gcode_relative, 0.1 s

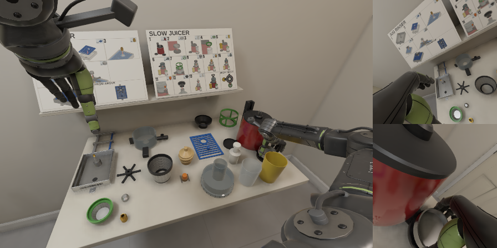R 348 -697 49, 1 0 -100, -4 -100 0, 81, tips 15 -1 124, 21 94 125, 4 95 125, -13 91 121, -28 91 108. L 427 -24 455, 0 0 -100, -100 0 0, 96, tips 15 12 123, 21 -106 124, 4 -106 125, -13 -107 122, -28 -104 102. Base. Head -32 36. Camera 96 -50 618, 69 -43 -58, -53 -85 0

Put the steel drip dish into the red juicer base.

T1 G91 G1 X-0.3 Y-1.7 Z-2.0 A0.0 B0.0 C0.0 S66.1
